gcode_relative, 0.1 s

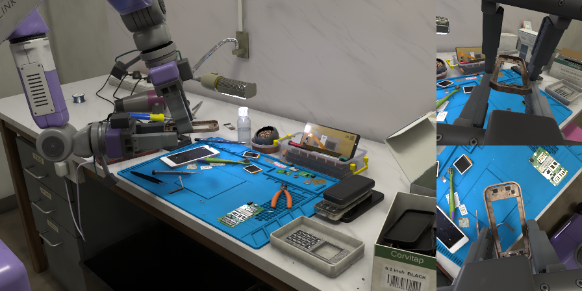R 560 62 162, 20 -16 -97, -64 -77 0, 48. L 539 79 136, 77 -64 0, -64 -77 0, 47. Camera 28 -642 463, 61 70 -37, 74 -67 -5

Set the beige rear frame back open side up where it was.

T1 G91 G1 X0.0 Y0.0 Z0.0 A0.0 B0.0 C0.0 S44.8
T2 G91 G1 X0.0 Y0.0 Z0.0 A0.0 B0.0 C0.0 S36.6
